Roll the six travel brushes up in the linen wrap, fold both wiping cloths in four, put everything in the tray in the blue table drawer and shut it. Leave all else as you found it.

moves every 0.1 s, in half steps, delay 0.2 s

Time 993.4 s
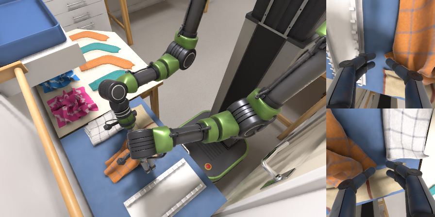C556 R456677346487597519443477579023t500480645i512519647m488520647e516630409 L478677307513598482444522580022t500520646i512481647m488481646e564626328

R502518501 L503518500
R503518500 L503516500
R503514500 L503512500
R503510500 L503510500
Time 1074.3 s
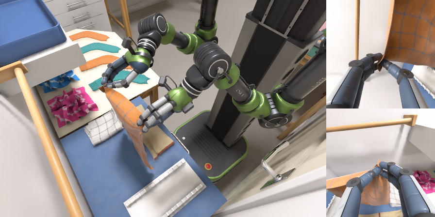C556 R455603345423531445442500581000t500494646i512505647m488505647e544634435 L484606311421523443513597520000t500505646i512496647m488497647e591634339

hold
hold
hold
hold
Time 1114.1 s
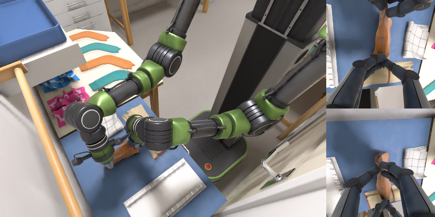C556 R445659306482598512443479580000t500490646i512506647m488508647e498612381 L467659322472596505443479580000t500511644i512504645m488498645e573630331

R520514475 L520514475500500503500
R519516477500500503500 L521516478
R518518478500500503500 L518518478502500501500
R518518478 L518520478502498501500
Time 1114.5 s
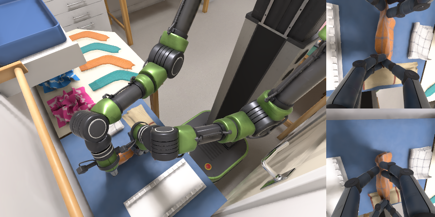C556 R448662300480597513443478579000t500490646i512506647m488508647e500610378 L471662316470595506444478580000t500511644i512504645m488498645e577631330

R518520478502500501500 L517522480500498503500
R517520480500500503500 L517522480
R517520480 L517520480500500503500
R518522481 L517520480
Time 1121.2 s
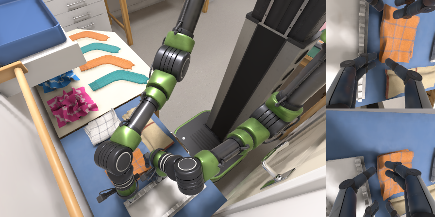C556 R460672286475596513444475579019t500481646i512517647m488517646e504605368 L484673300465594506444474579019t500519645i512483646m488482647e586633330

R492476539493500495500 L518476505495500497500
R493478541491500496500 L518478505
R493480541491500496500 L520478507495500497500
R493480541491500496500 L520480507
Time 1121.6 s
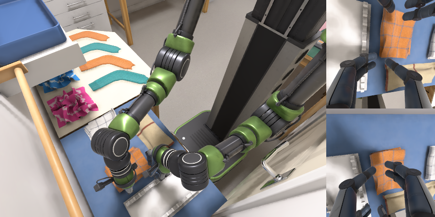C556 R459667291477597509443479580019t500481646i512517647m488517646e505611375 L487667301467594504444476579019t500519645i512483646m488482647e587633331

R493480541491498496500 L520480507495500497500
R492480543489500495500 L520482507
R493482541489500495500 L520480507495500497500
R491480540491500496500 L521482505
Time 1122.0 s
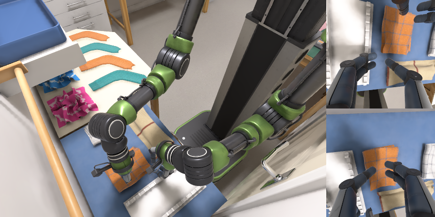C556 R457664298479598503443486581019t500481646i512517647m488517646e506616383 L490664302468595502443479580019t500519645i512483646m488482647e589633332

R493480541492500494500 L520480507495500497500
R491482540492500494500 L520480507495500497500
R492482539491500496500 L518482505
R494484537491500496500 L517484504497500498500
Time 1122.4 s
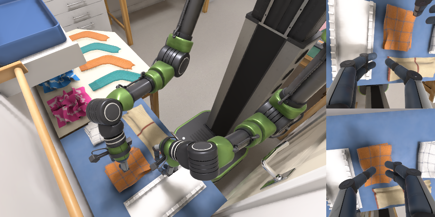C556 R456660305483598496442493581019t500481646i512517647m488517646e506620390 L494660302470595500443482580019t500519645i512483646m488482647e591634333

R495486531 L515488503498500496500
R497490522495500497500 L512490504
R499494512
L503496502
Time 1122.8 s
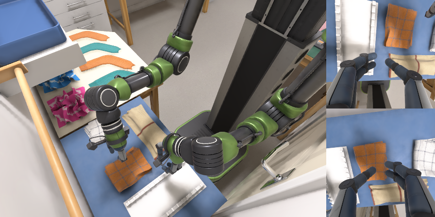C556 R454657312485598491442499582019t500481646i512517647m488517646e507623395 L497657303472596497442485580019t500519645i512483646m488482647e592634334

hold
hold
hold
L505500506494504501500t500508500i500491500m500492500
L509500511492510501500t500509500i500490500m500491500
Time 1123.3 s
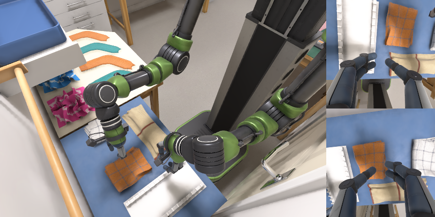C556 R454657313486599490442500582019t500481646i512517647m488517646e507623396 L498657303472596497442486580019t500519645i512483646m488482647e592634334

L515502520486516502500
L520504527482520502500
L525506530477526501500
L527506534476528503500
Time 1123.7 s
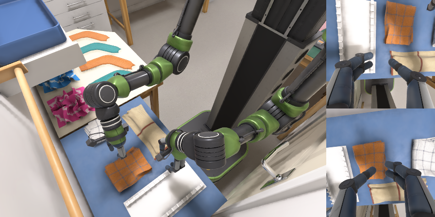C556 R454657313486599490442500582019t500481646i512517647m488517646e507623396 L499657305471596493448490585036t500527646i512475646m488474647e594634335

L527506534476530503500
L529508535474528502500
L529506535474530502500
L529508535474528502500
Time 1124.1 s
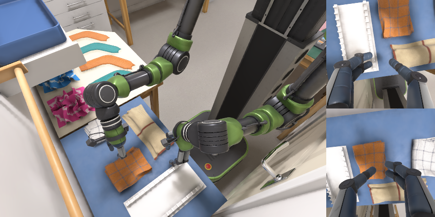C556 R454657313486599490442500582019t500481646i512517647m488517646e507623396 L504659311468593484464503593037t500527645i512474646m488474647e600634339

L527506534476530503500
L529508535476530503500
L529508535474530502500
L527510534473528503500
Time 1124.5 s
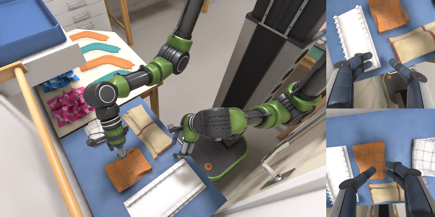C556 R454657313486599490442500582019t500481646i512517647m488517646e507623396 L509660318462589475484520597037t500527645i512474646m488474647e610634343

L526514536474528502500
L525516537474528502500
L525520537473528500500
L522522538473528500500
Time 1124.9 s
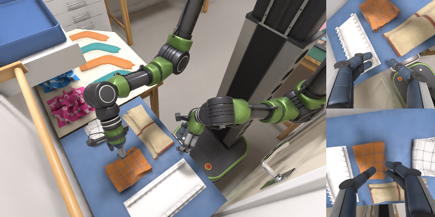C556 R454657313486599490442500582019t500481646i512517647m488517646e507623396 L513662323457585469498534594037t500527645i512474646m488474647e617633344

L521524537473528500500
L520528538474526499500
L520532538472526498500
L518534540472526498500
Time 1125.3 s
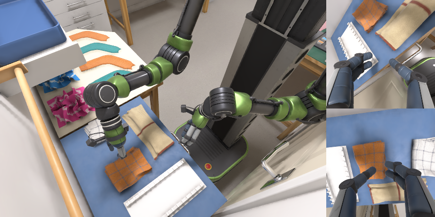C556 R454657313486599490442500582019t500481646i512517647m488517646e507623396 L517666329451579462514550586037t500527645i512474646m488474647e625631341

L501500498500500500500
hold
hold
L502498504
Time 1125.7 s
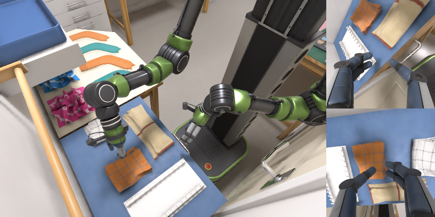C556 R454657313486599490442500582019t500481646i512517647m488517646e507623396 L518668331449577460519555582037t500528645i512474646m488474647e628630339

hold
Rt500499500i500502500m500502500 L502498501
R505498506500496503500t500491500i500509500m500509500 L500498497
R508498516499492504500 L499494494
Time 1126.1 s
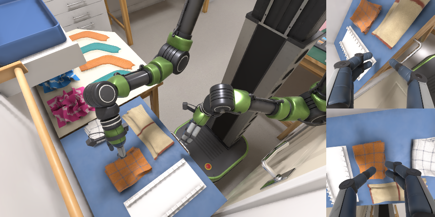C556 R454657313486599490442500582019t500481646i512517647m488517646e507623396 L517668332449577460519555582037t500528645i512474646m488474647e628630339

R516496533499484509500 L497490490
R523496551500478514500 L495486487502500501500
R530494562500472517500 L491484481
R532494569499468519500 L491482479
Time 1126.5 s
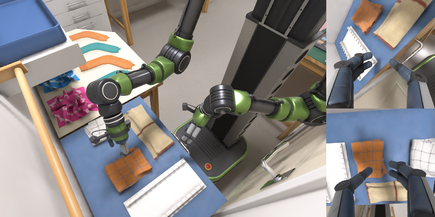C556 R455656316483598488437498578036t500473646i512526647m488526647e508624398 L517667330449577461519554582037t500528645i512474646m488474647e627630340

R533494572499466519500 L490482476
R533494572501466520500 L492482477502500501500
R535496569501468520500 L490482476
R537500565501468520500 L491480479
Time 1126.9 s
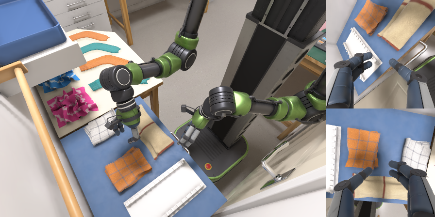C556 R461655329474595483423491564037t500472646i512526647m488526647e516629407 L515664326449577461519554582037t500528645i512474646m488474647e625631341

R542504559502468521500 L491482479
R545508554504468522500 L491482479502500501500
R553512547506468523500 L491484479
R556516542506468523500 L491484479
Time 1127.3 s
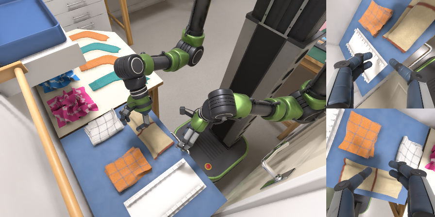C556 R468656341465590476413478545037t500472646i512526647m488526647e528633420 L513661321448577462518553583037t500528645i512474646m488474647e620632343

R561520535506468523500 L492486480
R563522529507470525500 L491488481499500502500
R564524528507470525500 L492490484
R566526527507470525500 L492490484499502502500
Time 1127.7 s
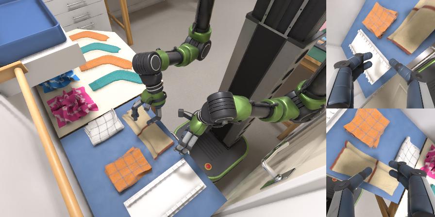C556 R477659347457586472411465528037t500472646i512526647m488526647e536634428 L511658318448577463518553583037t500528645i512474646m488474647e617633343

R566528527507470525500 L492490484
R566530524506472526500 L492490484497502500500
R567534520506472526500 L490492483
R567540516507472525500 L490494483496502499500
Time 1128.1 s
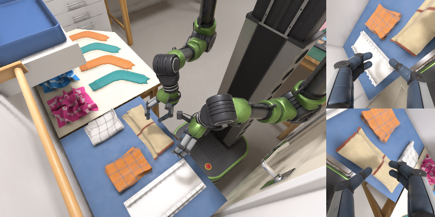C556 R488663352450580467414450510037t500472646i512526647m488526647e544633441 L510657315447576463518553583037t500528645i512474646m488474647e615633343

R566546510507474525500 L492494484
R563550505508476523500 L492496484498504499500
R559554500508480523500 L492496484498504499500
R558554494508482520500 L490496486
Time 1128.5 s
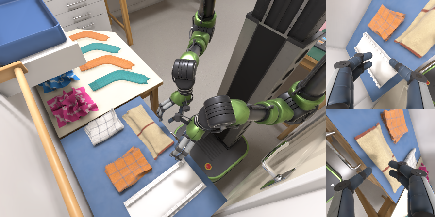C556 R500671354443573461423436493037t500472646i512526647m488526647e545630454 L508656311447576462520555581037t500528645i512474646m488474647e611633343

R556556493508482520500 L490496486497502500500
R556558490508482520500 L492496487497502500500
R554558489508482520500 L493496485497502500500
R554558489506484519500 L493496485497502500500
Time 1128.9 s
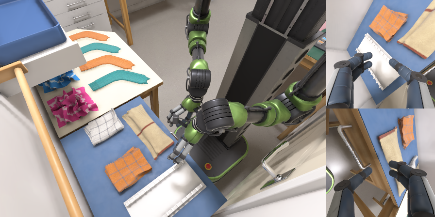C556 R510681353438567458434427481037t500472646i512526647m488526647e539629459 L506655309446575462521556580037t500528645i512474646m488474647e608634342

R553556491507484517500 L492496487497502500500
R550554491507486517500 L494496488497502500500
R542544493507488515500 L494496491497502500500
R531532495505490511500 L496498492
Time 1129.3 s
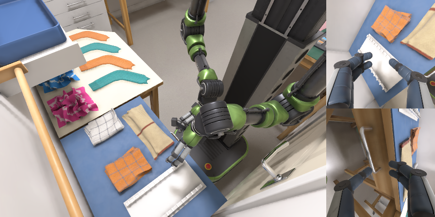C556 R519691351435561455446421472037t500472646i512526647m488526647e532630456 L504655306446575462522557579037t500528645i512474646m488474647e606634341

R520518497
R510508500500496503500 L501498498
hold
hold
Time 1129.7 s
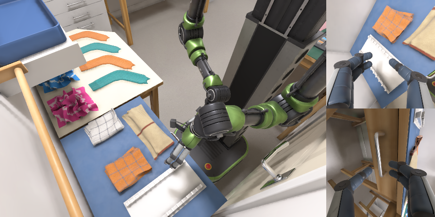C556 R525697350433557453453418467037t500472646i512526647m488526647e530631451 L503654305445574461523558578037t500528645i512474646m488474647e605634341

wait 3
R501500498
hold
hold
R502500501
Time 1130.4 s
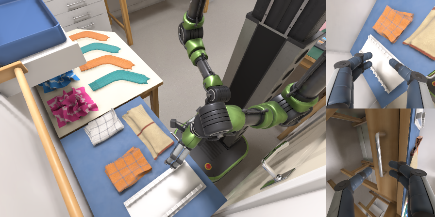C556 R525697350433557452454418467037t500472646i512526647m488526647e530631451 L503654305445574461523558578037t500528645i512474646m488474647e605634341

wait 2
R498502499t500505500i500495500m500495500
R497504498
R493508493t500501500i500498500m500499500
R491510491499500502500t500506498i500495498m500496499
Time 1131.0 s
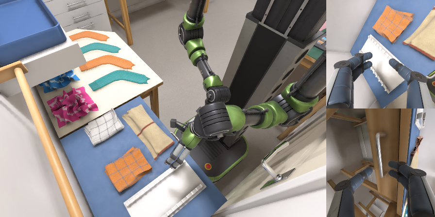C556 R525697350433557452454418467033t500474646i512524647m488524647e530631451 L503654305445574461523558578037t500528645i512474646m488474647e605634341

R488512489t500503499i500497499m500498499
R488514489498500503500t500507498i500495499m500495499
R486514488t500508498i500493499m500493499
R485514490498500503500t500498501i500502501m500501501
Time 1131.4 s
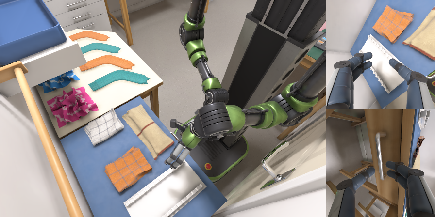C556 R523699348433557452454418467024t500479644i512520646m488521646e531632450 L503654305445574461523558578037t500528645i512474646m488474647e605634341

R485514490
R485514490
R485514490
R485514490
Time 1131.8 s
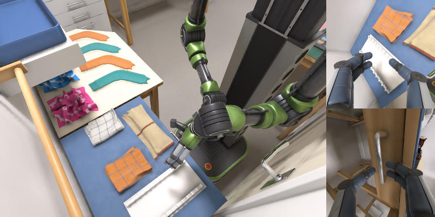C556 R519703345432555451455416468025t500479645i512520647m488520646e532632448 L503654305445574461523558578037t500528645i512474646m488474647e605634341

R485514490
R484512488
R485512490
R487510491
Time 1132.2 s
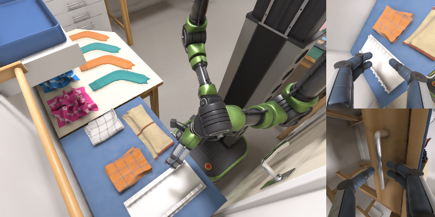C556 R517705343432555451455416468026t500478645i512521647m488521647e533633446 L503654305445574461523558578037t500528645i512474646m488474647e605634341

R490508493499500502500
R492506494
hold
hold
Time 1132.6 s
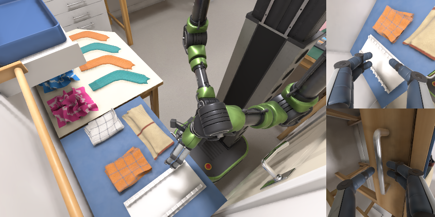C556 R514707342432554451456416468026t500478645i512521647m488521647e534633444 L503654305445574461523558578037t500528645i512474646m488474647e605634341

hold
Rt500503500i500496500m500496500
Rt500504500i500495500m500495500
Rt500504500i500495500m500495500
Rt500504500i500495500m500495500
Rt500504500i500495500m500495500
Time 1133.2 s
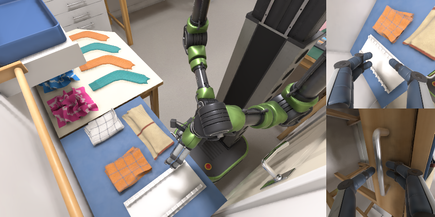C556 R514707341432554451456416468021t500480645i512518647m488518647e534633444 L503654305445574461523558578037t500528645i512474646m488474647e605634341

Rt500504500i500495500m500495500
Rt500504500i500495500m500495500
Rt500504500i500495500m500495500
Rt500504500i500495500m500495500
